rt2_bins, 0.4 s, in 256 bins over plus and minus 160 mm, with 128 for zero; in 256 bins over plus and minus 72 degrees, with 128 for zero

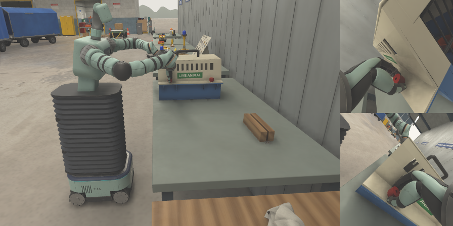R 531 -167 145, 3 22 -97, 12 97 23, 22, tips 12 22 104, 18 56 105, 4 56 106. L 533 169 145, 21 -7 -97, -92 32 -23, 21, tips 14 -22 104, 17 -56 105, 4 -56 105. Base. Camera 461 -1630 507, 4 93 -37, 100 -5 -2

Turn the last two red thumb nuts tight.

0 127 129 128 127 128 65 235 128 128 128 128 126 127 128 127 127 129 130 128 129 127 66 234 128 128 128 128 128 128 128 129 128 128 128 128
